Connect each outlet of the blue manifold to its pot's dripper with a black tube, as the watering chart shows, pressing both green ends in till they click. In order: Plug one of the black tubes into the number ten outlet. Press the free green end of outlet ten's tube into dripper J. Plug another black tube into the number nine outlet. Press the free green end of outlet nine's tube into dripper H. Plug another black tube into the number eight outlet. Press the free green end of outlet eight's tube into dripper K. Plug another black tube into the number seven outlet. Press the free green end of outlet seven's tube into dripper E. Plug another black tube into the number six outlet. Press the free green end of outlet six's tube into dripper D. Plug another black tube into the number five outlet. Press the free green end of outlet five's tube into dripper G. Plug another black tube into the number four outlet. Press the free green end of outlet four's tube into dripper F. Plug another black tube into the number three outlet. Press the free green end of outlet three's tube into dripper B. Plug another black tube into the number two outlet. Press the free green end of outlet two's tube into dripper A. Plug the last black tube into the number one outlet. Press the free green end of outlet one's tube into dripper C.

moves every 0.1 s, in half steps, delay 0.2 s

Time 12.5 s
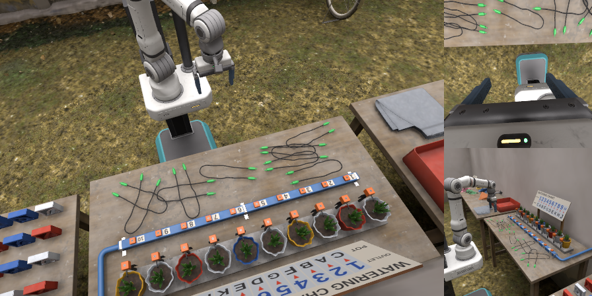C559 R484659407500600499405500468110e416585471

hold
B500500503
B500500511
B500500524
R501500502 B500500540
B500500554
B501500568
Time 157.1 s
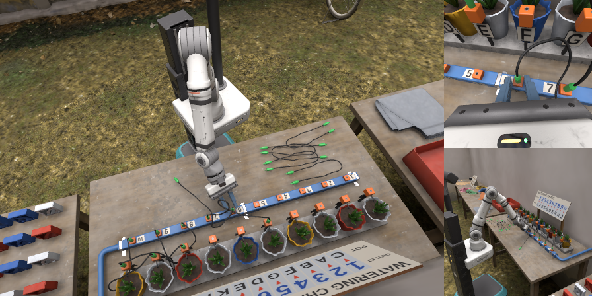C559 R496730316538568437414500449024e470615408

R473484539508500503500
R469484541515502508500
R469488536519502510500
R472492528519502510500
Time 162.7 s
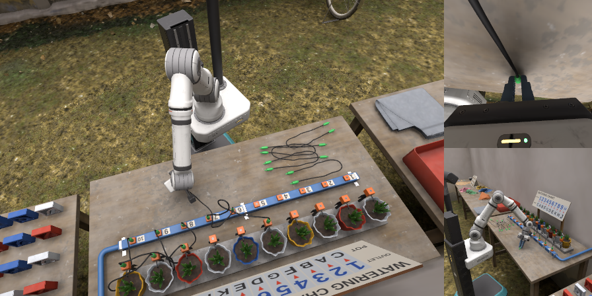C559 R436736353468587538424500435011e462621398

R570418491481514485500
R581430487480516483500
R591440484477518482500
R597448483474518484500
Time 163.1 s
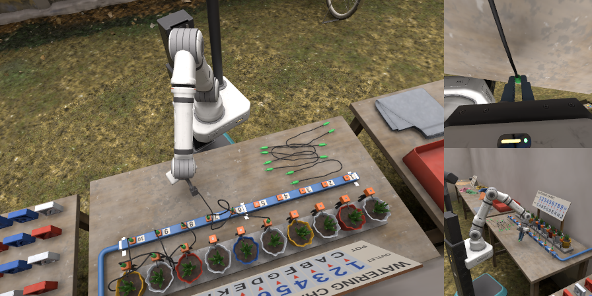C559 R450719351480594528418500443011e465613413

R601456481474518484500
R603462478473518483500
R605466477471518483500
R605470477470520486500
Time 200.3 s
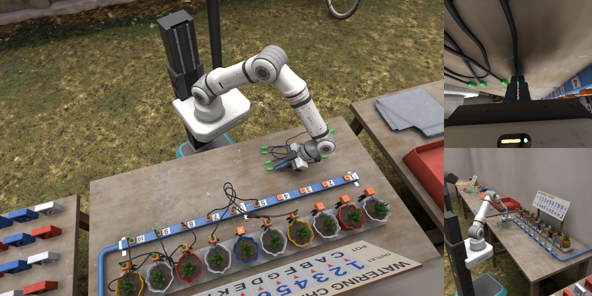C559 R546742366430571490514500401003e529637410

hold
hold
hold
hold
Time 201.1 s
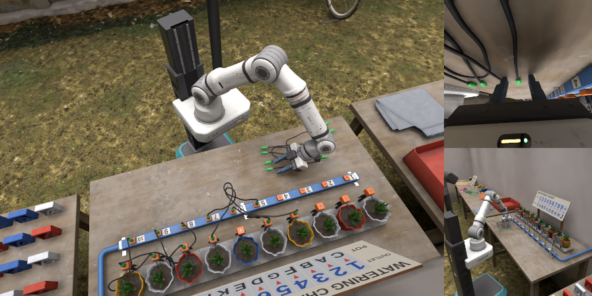C559 R545740366430571490514500401040e528637411

R457478495
R469488496
hold
R500498500
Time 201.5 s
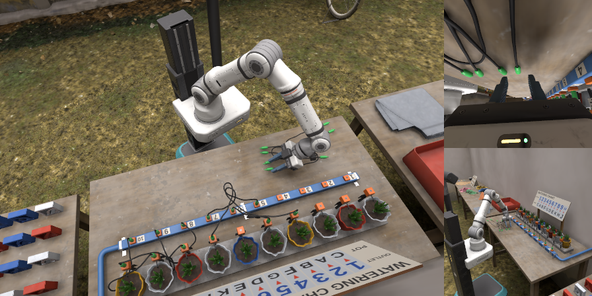C559 R538737365430571490514500401040e523632411

hold
R500500500500500500479
R502510499
R502520499500496500500
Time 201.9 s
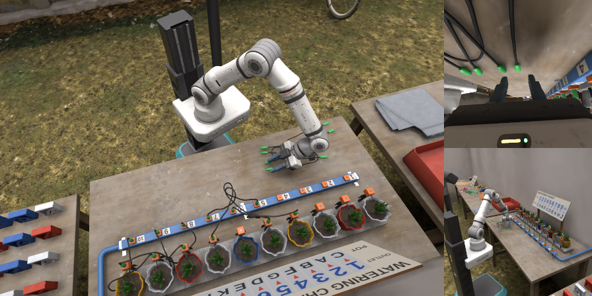C559 R538737365430571490514500401040e523632411

R502524499
R501524502
R500516500
R500508500
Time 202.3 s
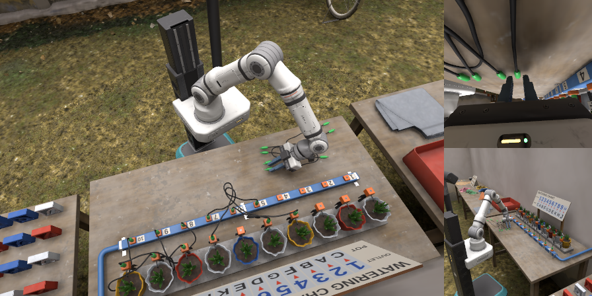C559 R538742365430571489516501401019e525634410

hold
hold
hold
R500500500500500500481
hold
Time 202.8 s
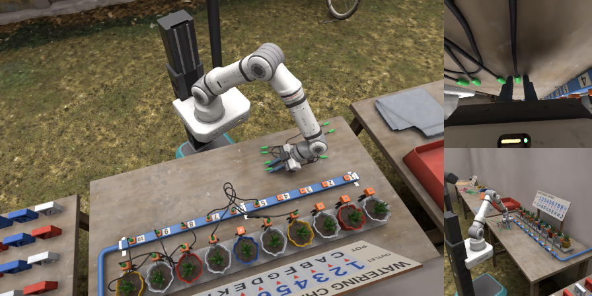C559 R538743365430571489516501401019e526635410

hold
hold
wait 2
R498470501499502498500
R501436502
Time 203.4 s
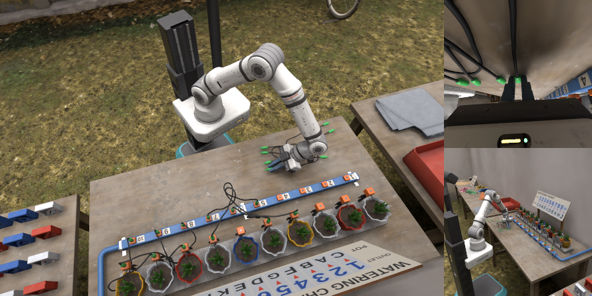C559 R539743365430571489516501401011e526635410

R513404507500508491500
R528386510502518486500
R539380514501524479500
R548382518501526477500
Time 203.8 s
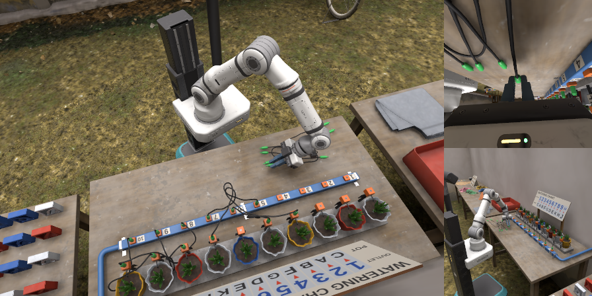C559 R542724366434575494509500400011e518626415

R554384522501528475500
R556386521500530473500
R558386521497532472500
R558386521494532471500
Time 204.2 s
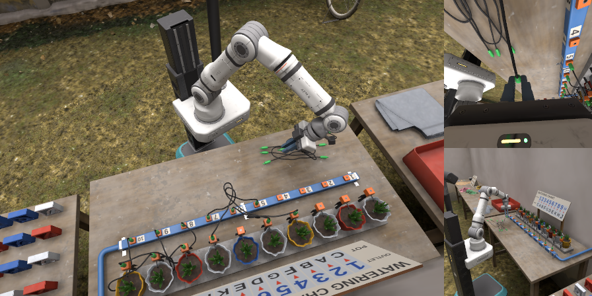C559 R553698371450587506488500401011e510620421

R560388521492530472500
R561386522492530472500
R561386522491532473500
R559386523489532474500
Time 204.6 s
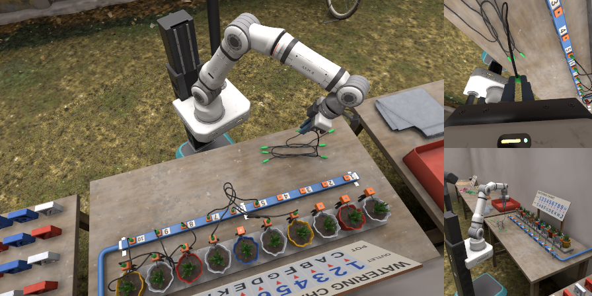C559 R566673376472595510465500406011e506617424

R559386523487532475500
R556386525484532474500
R548386531483532475500
R533386542482530478500
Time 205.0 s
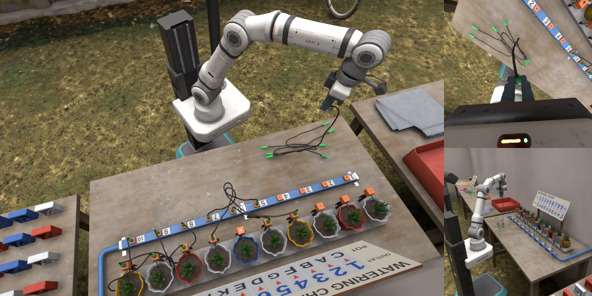C559 R577650380490599506446500416011e507616427

R503398557480530479500
R471414569478532480500
R431444576478532480500
R410482574477530482500
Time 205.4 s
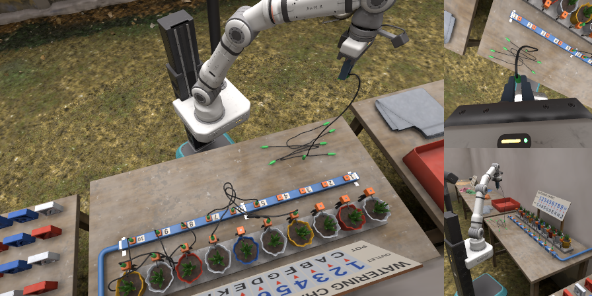C559 R581627391507599492428500431011e501612436

R403518569477530485500
R408546561477530487500
R427578547476530488500
R448602534475530491500
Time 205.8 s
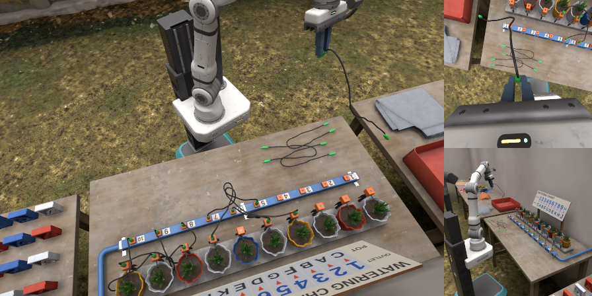C559 R559627408517594469412500452011e466605453

R469618518476530492500
R487626505476530492500
R492626488474530493500
R493622474472530494500
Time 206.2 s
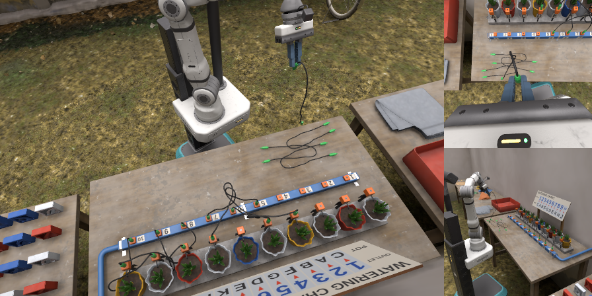C559 R552648413515586451404500471011e451606455

R491616457471532497500
R488610443474530498500
R486600426483518498500
R482590413
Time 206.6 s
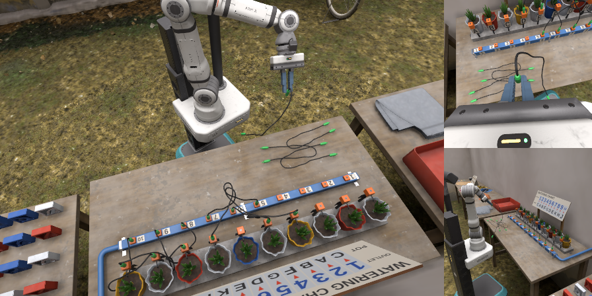C559 R550677404503571430400500496011e460605453

R480580400
R481570395
R481562390
R481554386
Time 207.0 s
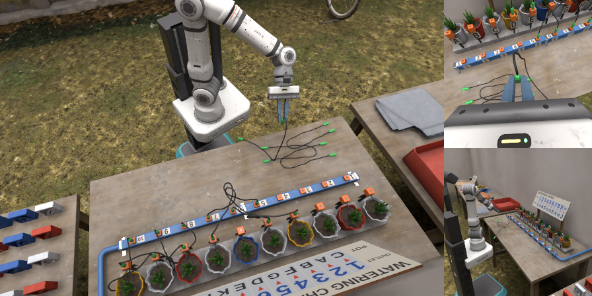C559 R546696383501570428400500498011e471605451

R486544379
R491534374
R494520372
R499510372
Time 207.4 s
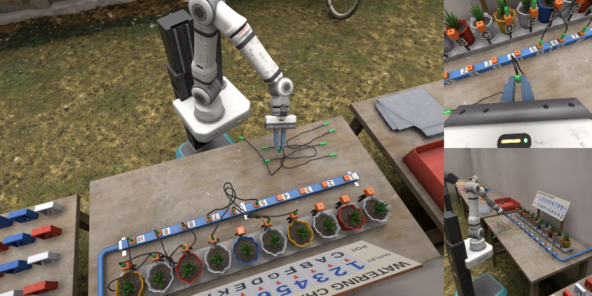C559 R544707357501570429400500498011e484607441

R502530382
R502556400
R501568441
R501562479
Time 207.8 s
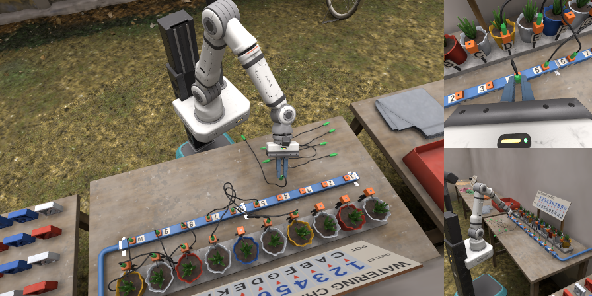C559 R544713335501570429400500498011e494612425

R501536497
hold
hold
hold
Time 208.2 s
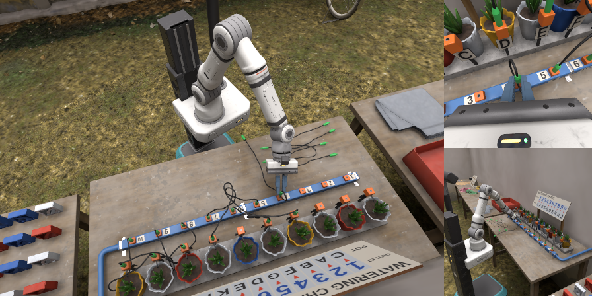C559 R544725330501570428400500498011e499616419

hold
hold
R512498505497500499500
R525500509494500501500
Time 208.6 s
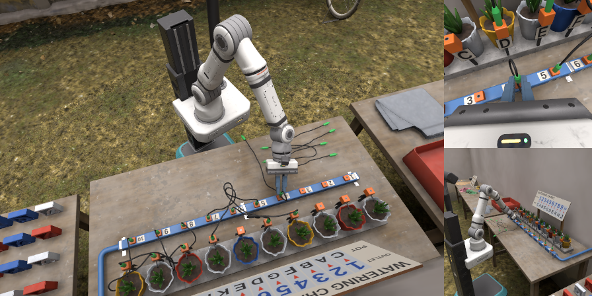C559 R544724330501569428400500498011e499616419

R523510510
R512518505
R491514496
R474504489
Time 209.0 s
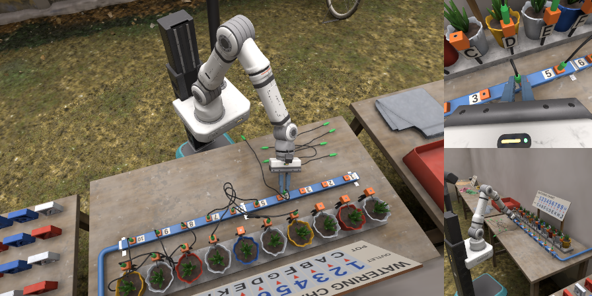C559 R548726332501567426400500498011e502617419

R466498486
R468498485
R472500485
R479500490
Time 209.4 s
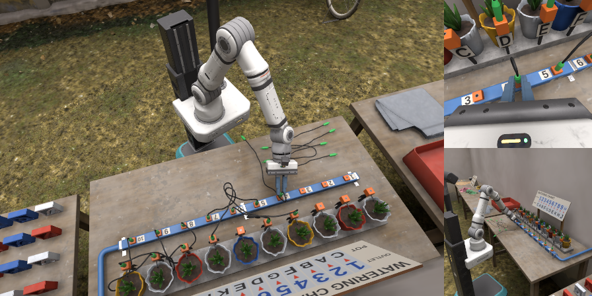C559 R542727329501568426400500498011e499616417

R498494501
R519488510
R524486512
R518488509
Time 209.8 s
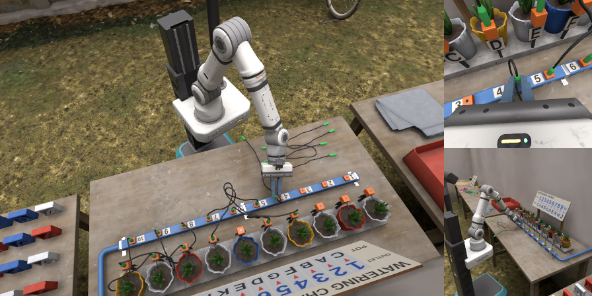C559 R541725329501568426400500498011e499616418

hold
R503498501
hold
hold
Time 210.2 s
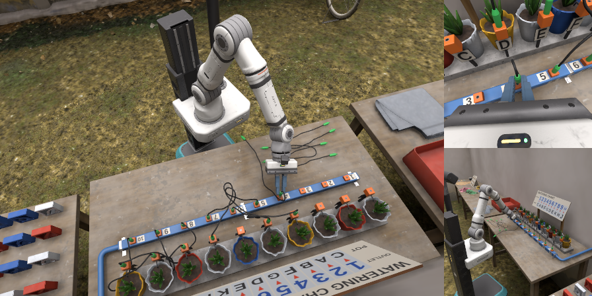C559 R544724330501568426400500498011e499616419

R504508498
R506518499499500498500
R504518500
R500514500
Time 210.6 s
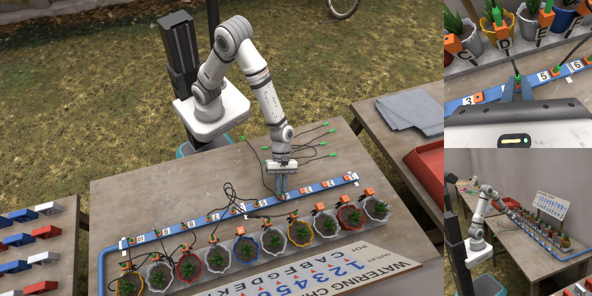C559 R544726330501567426400500498011e500616418

R499514498
R500518500503500501500
R501526497504500500500
R501528497506500499500
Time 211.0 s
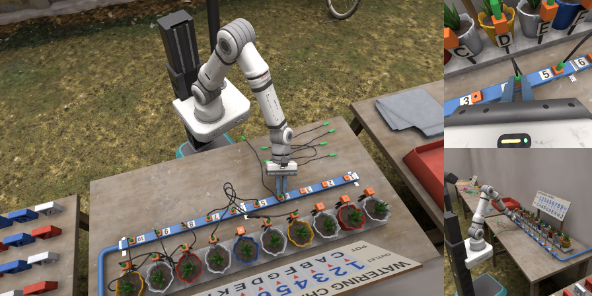C559 R544729330501567426400500498011e502618416

R501526497509500500500
R501516497
hold
R502516499501500502500
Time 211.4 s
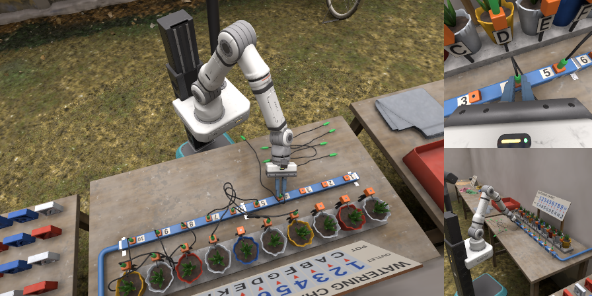C559 R544730330501569427400500499011e502618415

R500508500498500501500
R500502500500500500500
R500500500
R500500500500500500500
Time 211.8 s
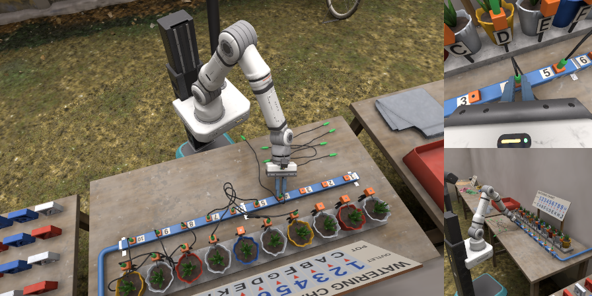C559 R544730330501567426400500499011e503618416

hold
hold
hold
hold
